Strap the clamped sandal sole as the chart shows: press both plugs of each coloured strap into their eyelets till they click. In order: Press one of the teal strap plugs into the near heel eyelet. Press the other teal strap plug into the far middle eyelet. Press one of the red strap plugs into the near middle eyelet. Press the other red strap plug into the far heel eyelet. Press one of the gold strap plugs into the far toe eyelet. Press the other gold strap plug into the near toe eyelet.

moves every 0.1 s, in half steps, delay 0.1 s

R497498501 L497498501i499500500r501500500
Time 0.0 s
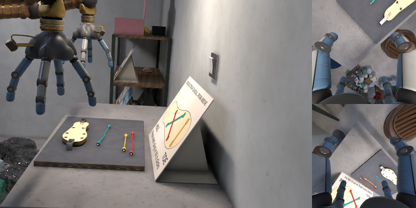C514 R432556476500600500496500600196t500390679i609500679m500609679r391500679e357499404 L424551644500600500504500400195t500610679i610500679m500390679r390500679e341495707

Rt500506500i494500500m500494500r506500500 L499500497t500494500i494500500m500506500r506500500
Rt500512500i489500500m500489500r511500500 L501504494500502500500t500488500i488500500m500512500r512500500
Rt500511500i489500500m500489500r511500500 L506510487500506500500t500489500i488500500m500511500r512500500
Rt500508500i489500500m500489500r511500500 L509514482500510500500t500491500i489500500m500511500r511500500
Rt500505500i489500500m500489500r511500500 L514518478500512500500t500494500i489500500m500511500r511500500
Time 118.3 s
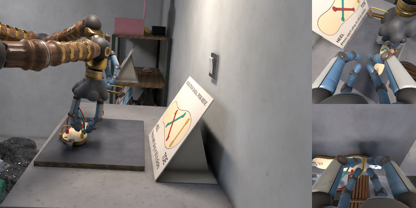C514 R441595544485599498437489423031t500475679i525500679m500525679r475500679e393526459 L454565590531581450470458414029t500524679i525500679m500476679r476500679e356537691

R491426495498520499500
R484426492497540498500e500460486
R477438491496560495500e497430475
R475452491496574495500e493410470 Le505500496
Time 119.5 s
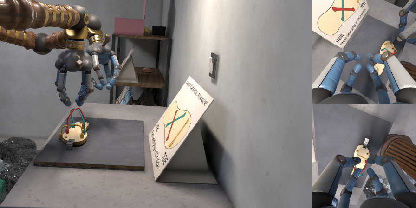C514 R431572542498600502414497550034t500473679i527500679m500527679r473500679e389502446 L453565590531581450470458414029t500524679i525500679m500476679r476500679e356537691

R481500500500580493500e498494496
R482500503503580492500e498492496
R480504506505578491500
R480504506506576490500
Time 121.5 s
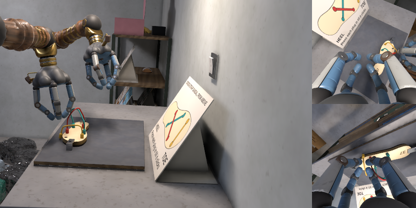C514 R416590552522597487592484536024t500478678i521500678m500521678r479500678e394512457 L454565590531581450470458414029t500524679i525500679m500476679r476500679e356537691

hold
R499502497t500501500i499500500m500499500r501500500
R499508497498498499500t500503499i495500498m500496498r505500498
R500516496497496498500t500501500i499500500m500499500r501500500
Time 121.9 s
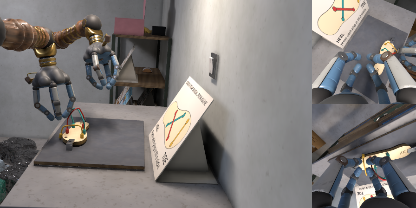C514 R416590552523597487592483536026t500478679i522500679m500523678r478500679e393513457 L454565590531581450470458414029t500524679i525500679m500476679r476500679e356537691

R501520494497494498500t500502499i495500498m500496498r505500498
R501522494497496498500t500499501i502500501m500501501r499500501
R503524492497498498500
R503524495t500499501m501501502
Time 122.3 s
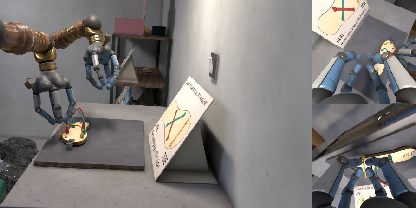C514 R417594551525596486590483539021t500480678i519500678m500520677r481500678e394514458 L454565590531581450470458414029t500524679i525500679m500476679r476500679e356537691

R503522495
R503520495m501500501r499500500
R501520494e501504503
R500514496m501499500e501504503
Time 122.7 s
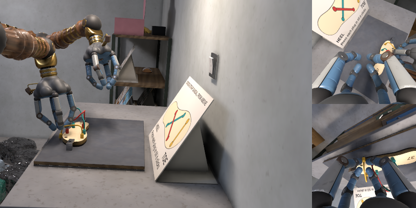C514 R418599550525596485590483540025t500478679i521500679m499522680r479500679e393517458 L454565590531581450470458414029t500524679i525500679m500476679r476500679e356537691

R500506496500498500500
R499502497m501499499
hold
hold
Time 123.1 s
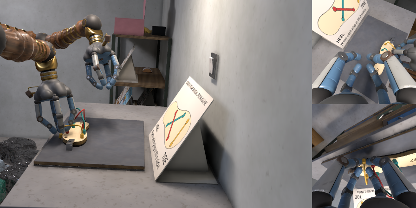C514 R418601550525596485590483541023t500478679i521500679m500521679r479500679e393517458 L454565590531581450470458414029t500524679i525500679m500476679r476500679e356537691

Rm501500500
R499500497
R502508497m501501500
R503514495t500503500i497500500m500498500r502500500
R502514497t500505500i495500500m500496500r505500500
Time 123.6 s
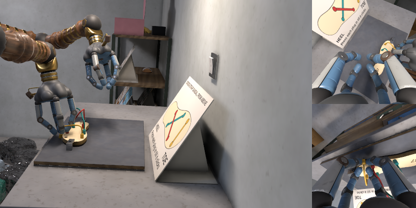C514 R419603550525596485590483541023t500479679i521500679m500521679r479500679e393518458 L454565590531581450470458414029t500524679i525500679m500476679r476500679e356537691

R501510498t500505500i495500500
R499504497t500506500i495500500m500495500r505500500
Rt500501500i495500500m500496500r505500500
Ri494500500m500495500r505500500
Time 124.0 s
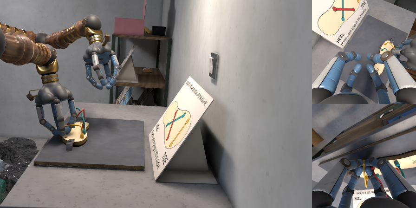C514 R419604550526596485590482541014t500484680i516500679m500517679r484500679e393519458 L453565590531581450470458414029t500524679i525500679m500476679r476500679e356537691

Ri499500500m500494500r505500500
Rm501494500r506500500
Rm501493499r506500499
Rm501492499r508500501
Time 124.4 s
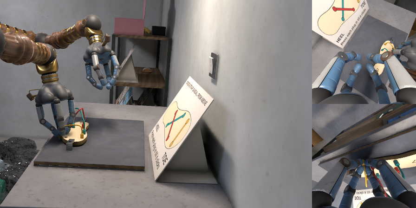C514 R419604550526596486590482541012t500483680i515499680m499514680r489500680e393519458 L453565590531581450470458414029t500524679i525500679m500476679r476500679e356537691

Ri499501499m501491500r508500500
Rm501490500r506501499
Rt500502499i497501498m500489498r505501497
Rt500506497i492501496m500490492r511502494
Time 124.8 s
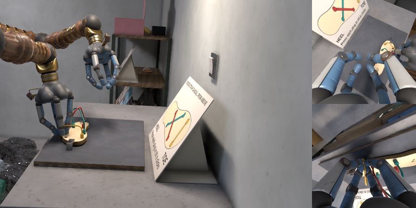C514 R419603550526595486590482541008t500483680i515499679m500510683r491498683e393519457 L453565590531581450470458414029t500524679i525500679m500476679r476500679e356537691

Ri492500496m500490491
hold
Rm500489493r511502495
R495510497
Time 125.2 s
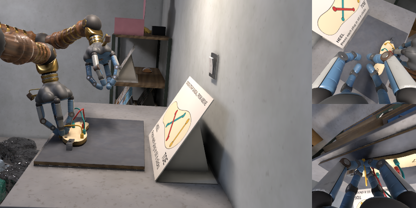C514 R420603550526595485590482541006t500486678i513501678m500511681r492498682e393519457 L454565590531581450470458414029t500524679i525500679m500476679r476500679e356537691

R495508497t500504498i492499496m500488493r512502494
R495504497
R496496495
R496486495
R499476494500498500500
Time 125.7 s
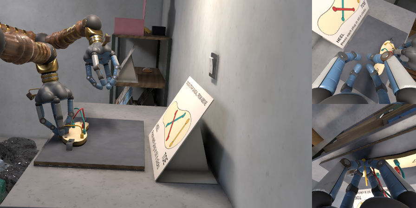C514 R419603549525596485590482541004t500487678i513501678m501510681r492498682e393519457 L454565590531581450470458414029t500524679i525500679m500476679r476500679e356537691

R503466492502492501500e497478489
R507466488503486502500e493476477
R513470482503480502500e489482465
R518480478506476501500e485490463
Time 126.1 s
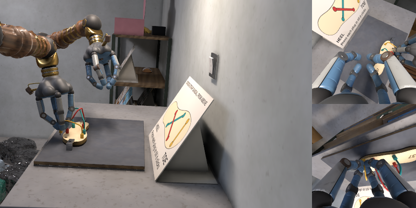C514 R420597548525596488587483546004t500486678i513500678m501510681r492498682e392514454 L454564590531581450470458414029t500524679i525500679m500476679r476500679e356537691

R520492479506478501500
R518498483504482500500
R511502490503488499500
R503502495
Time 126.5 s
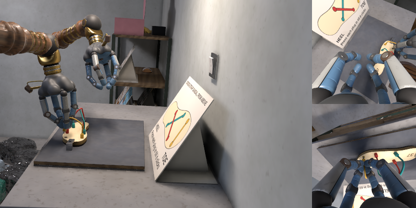C514 R425595544526597495579482559003t500487678i513500678m501509680r492497682e389513446 L454565590531581450470458414029t500524679i525500679m500476679r476500679e356537691

hold
R498500499
hold
hold
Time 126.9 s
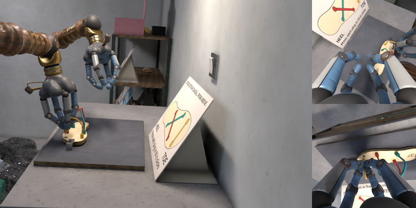C514 R425595544526596496577481560003t500487678i513500678m501509680r492497682e389513445 L454565590531581450470458414029t500524679i525500679m500476679r476500679e356537691

R495506497508500491500
R493512496513500482500
R493514496510500487500
R498512496
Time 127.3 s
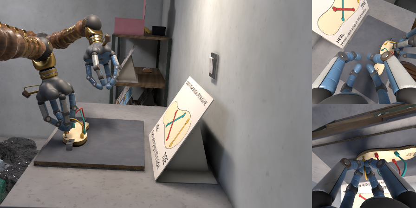C514 R425597544533594502576472559003t500487678i513500678m501509680r492497682e387516441 L454565590531581450470458414029t500524679i525500679m500476679r476500679e356537691

R500508500
R500506500
R500506500499500509500
R500508500498500518500e507498511
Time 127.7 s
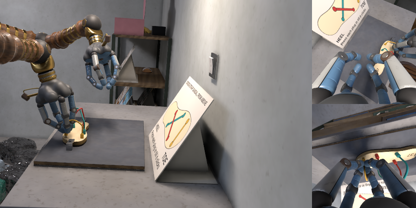C514 R425599544533594502576472559002t500487678i513500678m501509680r492498682e386517440 L454565590531581450470458414029t500524679i525500679m500476679r476500679e356537691

R500510500500500523500
R503512499499500525500
R500514500498500518500
R497516501
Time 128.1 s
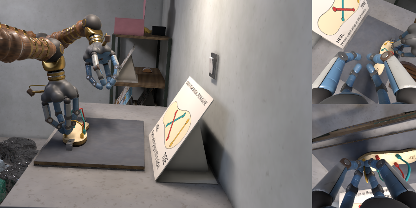C514 R426600544517598501579485559002t500487678i513500678m501509680r492499682e387517442 L454565590531581450470458414029t500524679i525500679m500476679r476500679e356537691

R494518499
R494516499
R491514499
R490514501
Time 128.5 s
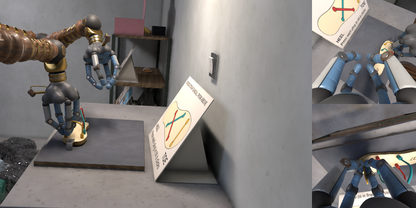C514 R425601544516599501579486559002t500487677i513500678m501509680r492499682e387518443 L453565590531581450470458414029t500524679i525500679m500476679r476500679e356537691

R494514501
R500514500
R503514499
R506514499
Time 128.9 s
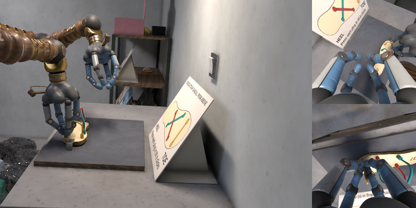C514 R426601544516599501579486559002t500487677i513500678m501509680r492498682e388518443 L453565590531581450470458414029t500524679i525500679m500476679r476500679e356537691

R503516499
R498516499m499490495
hold
R498516499
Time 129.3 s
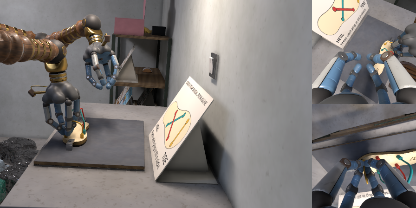C514 R426601544516599501579486559002t500487678i513499678m501508680r492498682e387518443 L453565590531581450470458414029t500524679i525500679m500476679r476500679e356537691

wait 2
R498514499t500502499i494501497m499492495r511502494
R498510499t500497500i501501499m499502498r499502498
R498504499t500491501i509501500m499513499r488502497
R498498499t500489501i512501501m499516499r484502497
R497492498t500490501i512500501r486501498e502492501
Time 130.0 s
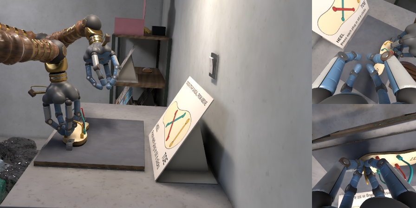C514 R426601544516599501579487559014t500481678i517500677m500515678r487499680e388519443 L454565590531581450470458414029t500524679i525500679m500476679r476500679e356537691

R495488497t500496501i506500501m500507501
R494488499
R496486500r499500500
R496480500
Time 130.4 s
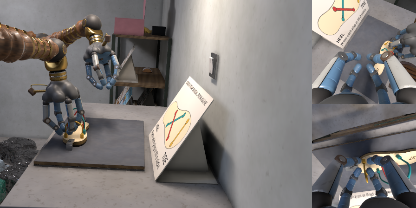C514 R425599544516599501579487559030t500475679i525500678m500524679r475500679e388517443 L454564590531581450470458414029t500524679i525500679m500476679r476500679e356537691

R497472498
R495460497
R494448499e502468501
R489438498
